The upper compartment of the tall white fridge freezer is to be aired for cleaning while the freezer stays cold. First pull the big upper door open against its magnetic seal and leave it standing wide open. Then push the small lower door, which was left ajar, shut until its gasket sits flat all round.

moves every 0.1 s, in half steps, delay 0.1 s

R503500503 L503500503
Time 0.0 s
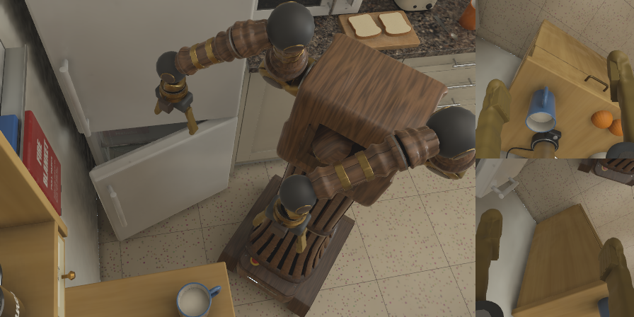C560 R482750420501600501585499447100e544650417 L547740338500600500585499447100e616656363

hold
R498504508504496499500
R493512511511492496500e466524470
R488522516520486492500e451530464
R481530522527482490500e437538459
R473540529533476489500e426548453
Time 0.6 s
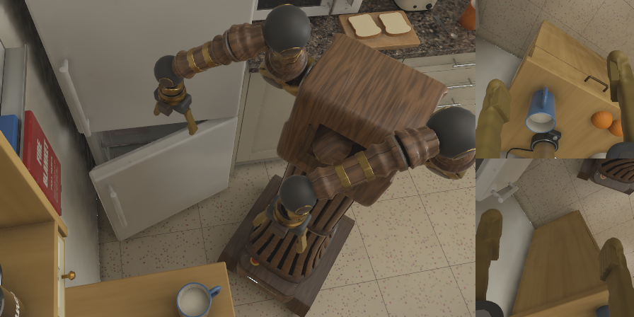C560 R481752422504600507587500450100e541652415 L547740338500600500585499447100e616656363

R462548534539470488500e417558451
R451554538546464488500e407570449
R438560541550458489500e401582449
R425568541552454489500e396596450
R413574540549452490500e395608456
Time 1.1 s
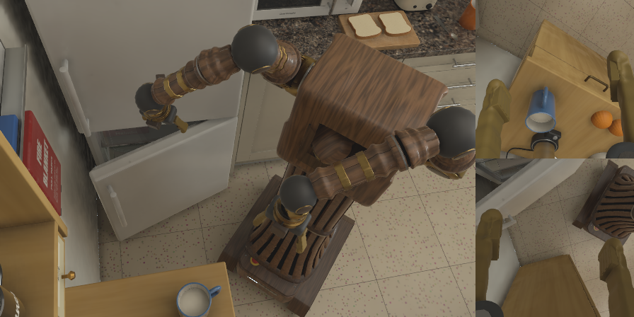C560 R471763428508592539596503473100e525661409 L547740338500600500585500447100e616656363

R401580539548450494500e395620464
R393584538546448498500e399628473
R388588534543448501500e405634483
R384590532538448504500e414638491
R385590530533450507500e420640503
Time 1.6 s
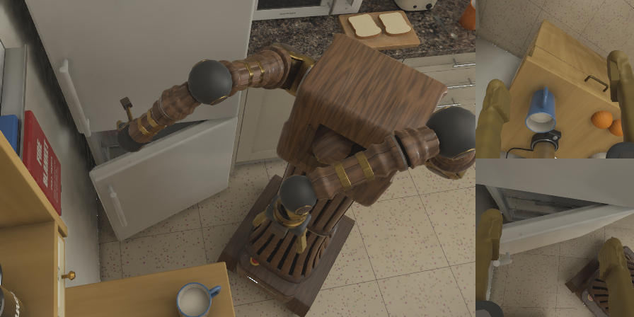C560 R450781436492571569599500512100e504682404 L547740338500600500585500447100e616656363

R389588531529452508500e430638511
R395582530525454510500e438630523
R405574530520458511500e452622524
R415562530518462512500e458610532
R426552529513466513500e466600531
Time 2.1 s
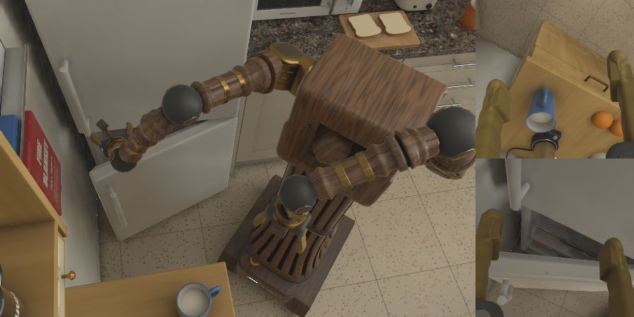C560 R425801442463554576589498545100e490707407 L547740338500600500585500447100e616656363

R437540527511472513500e475586531 Le479526477
R452530524508476510500e482572525
R465520521507482508500e487560522
R479512514505488505500e492546517
R490504510
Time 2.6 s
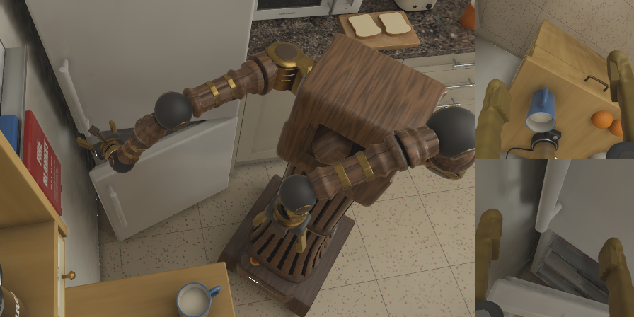C560 R411811447445544571579500562100e484721414 L547740338500600500585500447100e616656363

hold
R502496502500498500500
hold
hold
hold
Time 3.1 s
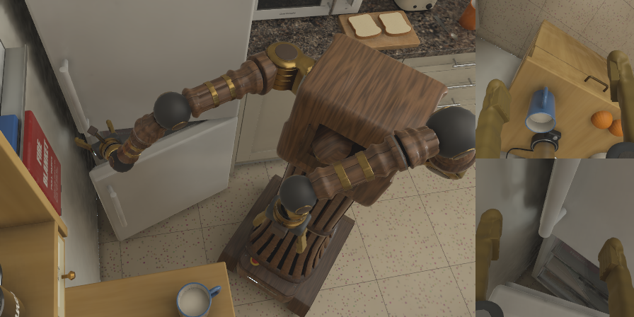C560 R409812448442542570577500564100e483723415 L547740338500600500585499447100e616656363

hold
R505496503
R507496504
hold
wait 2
R495500511500500500460
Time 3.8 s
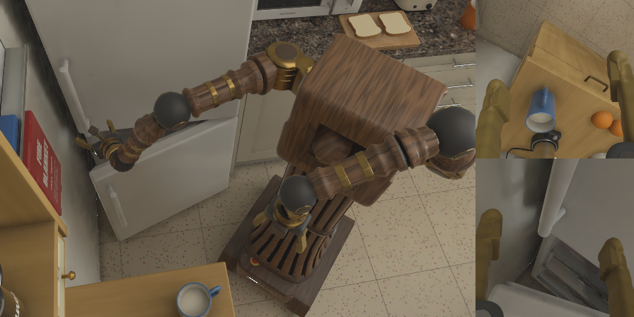C560 R410812448442542570577500564100e483723415 L547740338500600500585499447100e616656363

R487504522500500500460
R476508534500498500460
R468510542500498500471
R463512547
R463512547500498502500
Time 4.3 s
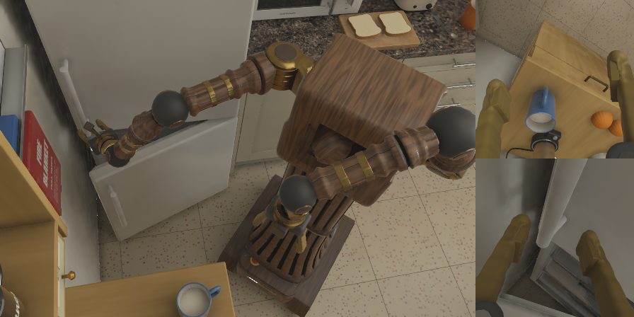C560 R405813454442543570577499564051e482726418 L547740338500600500585500447100e616656363

R469510540
R479506530500496502460
R490502518500498502460
R498498510500498500460
hold
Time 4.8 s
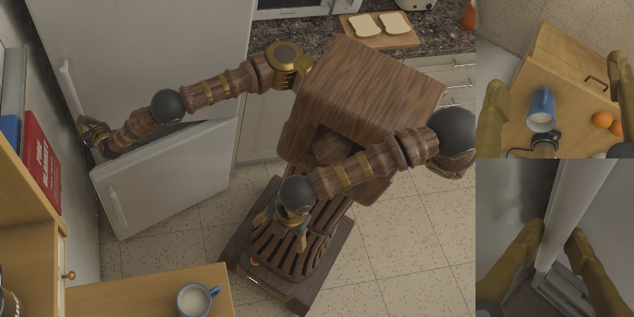C560 R398816460441542569576500565021e480732424 L547740338500600500585500447100e616656363

hold
hold
hold
R507498508e495516521
Re490512537
Re486514546
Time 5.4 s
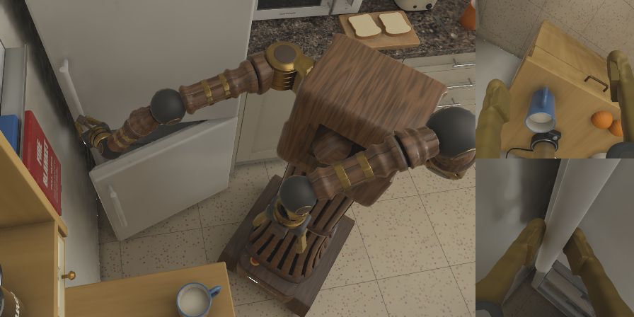C560 R398816460441542569576500565021e479732425 L547740338500600500585500447100e616656363

Re487516548 L503498505
Re490520545
R507496508e490524543
Re493528541
Re496530538
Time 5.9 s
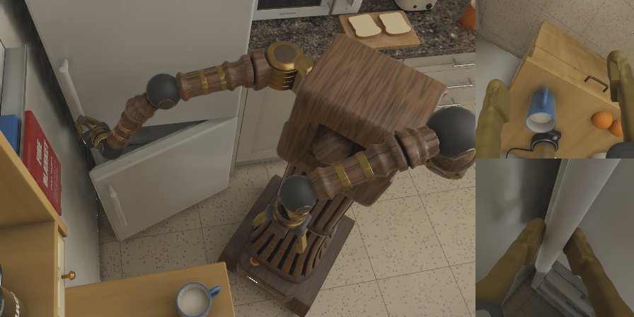C560 R398816460441542569576500565021e476731437 L547740338500600500585500447100e616656363

R506496510e497534530
R507496508e500536529 L502498502500500500460
R507496495500498500500e504532511 L491504496503494503460
R510496482500496500500 L474514488509488504460
R513496470500494500500 L456524478517480508469
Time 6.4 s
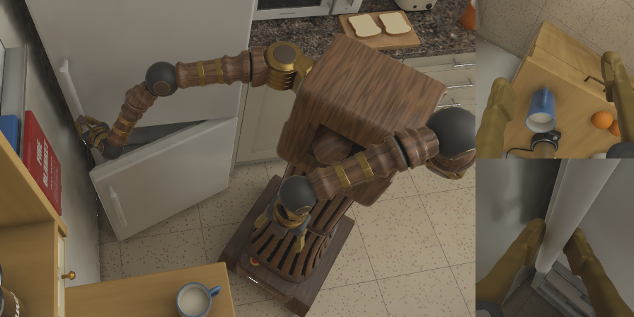C560 R398816460441542569576500565021e474732448 L546740337500600500585500447081e616656363

R514496464500492500500 L443530471522476511500
R518496457498490500500 L436532474526472512500
R521498451498490498500 L435534479528470512500
R526498438497488497500 L437534488530468513500
R532498429497488497500 L440532493532466513500
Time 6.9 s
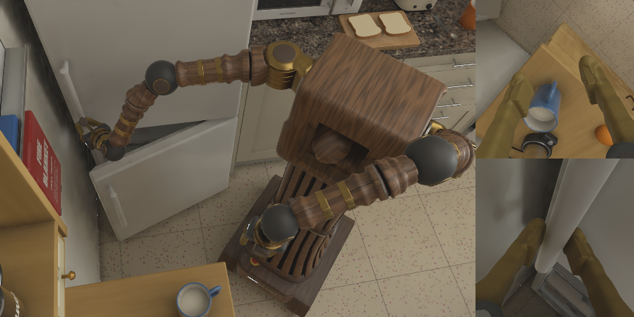C560 R399816458438540567573500568021e474732447 L533746333492598516593513465050e608668352

R538498420497486497500 L444530504532468513500
R540498421498486498500 L444528514532468511500
R545500418500482500500e510510445 L445526525532468511500
R555500402500478500500e513508441 L450524530533468509500
R566500388500474500500e515510432 L454522533535470510500
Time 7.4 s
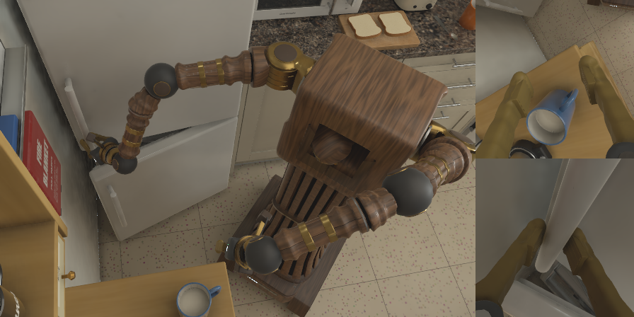C560 R406816441431542559564500576021e474728442 L519754333478591536596526494050e602682344

R573500383498474500500e519506424 L457522536535472510500
R578500388498474498500e521504425 L458520542535472508500
R582500391498474498500e523508425 L459518546535472508500
R585500394500474500500e528510422 L460516551537472508500
R590500397500474500500e530514423 L462514553537472508500
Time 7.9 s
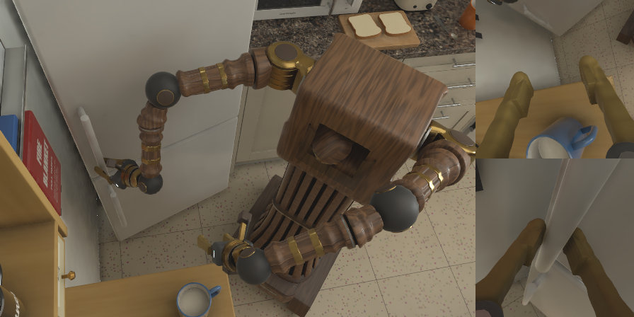C560 R421816417420542543547500588021e476725431 L508759340463577552593529522050e599692340

R594502402500474500500e534514421 L464514553538472506500
R597502405500474498500e535516424 L463512555538474504500
R600502410500474498500e537518426 L465512556540476505500
R604502410498472498500e541516425 L466512554540476505500
R609502416498472498500e546518424 L466510552540476505500
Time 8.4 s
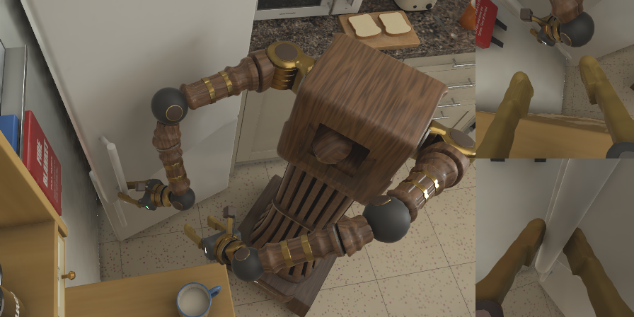C560 R442816396413542525528500596021e482725418 L499762352449558563585522548050e598701338

R610502420500472500500e546522430 L466506550540476505500
R611502426500474500500e544526438 L467508548538478504500
R605502433500474498500e531544464 L470506544536480504500
R590502446500478498500e521546480 L473506537532484505500
R500500502500500500500 L502500502500500500500
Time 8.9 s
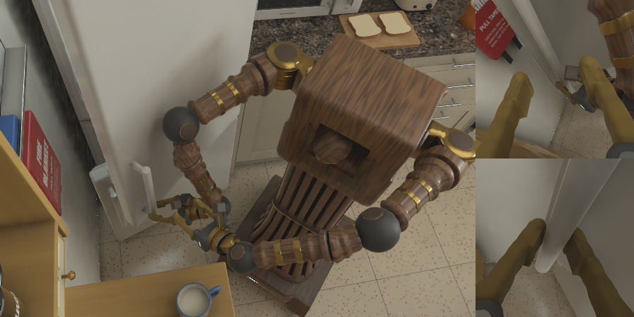C560 R466816380409541507507499600021e489728407 L491764362436537568575508566050e596711336

hold
hold
hold
hold
hold
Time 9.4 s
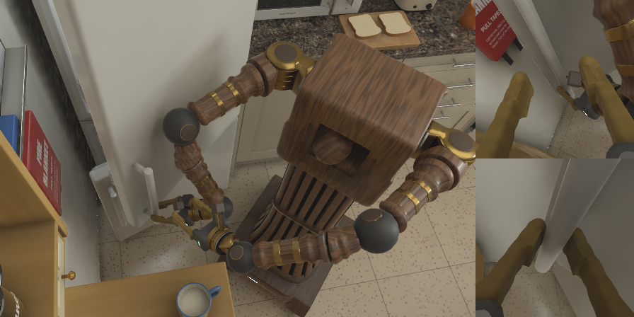C560 R465816380409541507508499600021e489728407 L491764362436537568575508566050e596711336

Re517498477
Re532484458
Re548474441
Re563472430
Re569474427 L505498503
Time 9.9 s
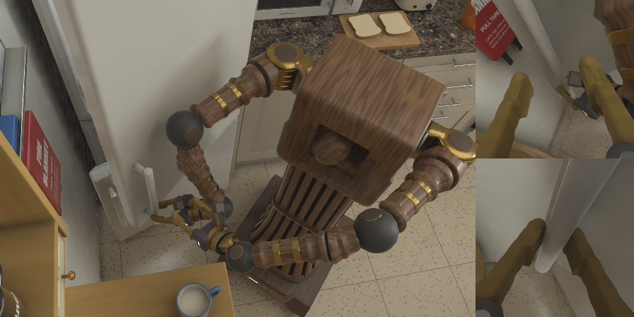C560 R465816380409541507508499600021e492724402 L491764362437537568575508566050e596711336

Re577480431
Re573488440
hold
hold
hold
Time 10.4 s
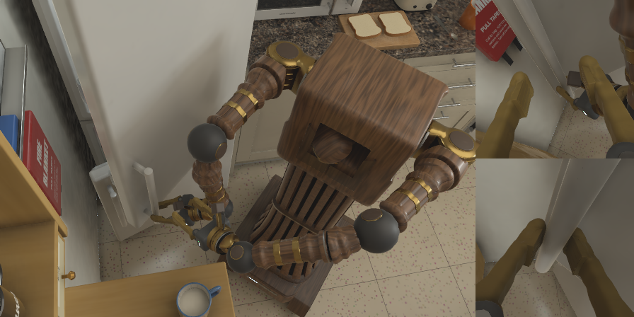C560 R465816380409541507508499600021e506718389 L491764362437537568575508566050e596711336

R502500500
hold
hold
R520500492500494500500
R543500481500490500500
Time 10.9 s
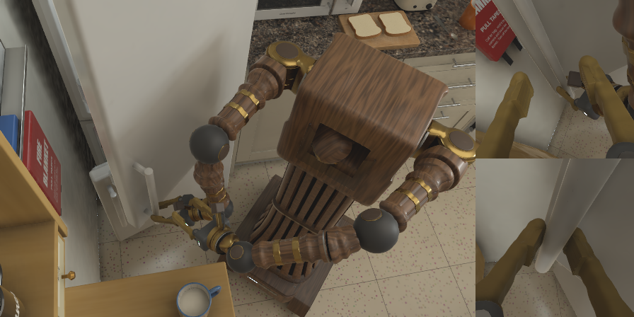C560 R465816380409541507508499600021e507718389 L491764362437537568575508566050e596711336

R573500467500482500500
R591500461500478500500
R587500466500480500500
R569500474500484498500e535516481
R542500487e516512491
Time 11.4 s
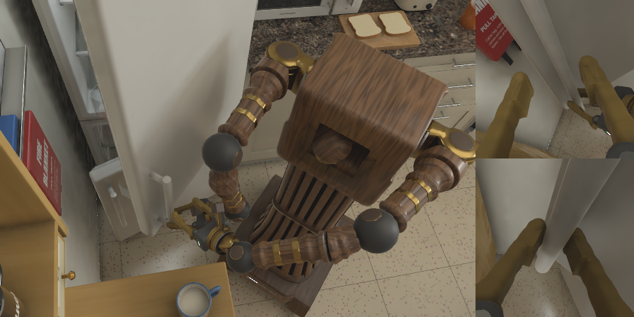C560 R479816374409541497497499600021e516718383 L491764362437537568575508566050e596711336

Re500510500
hold
R502500500500500500500
hold
hold
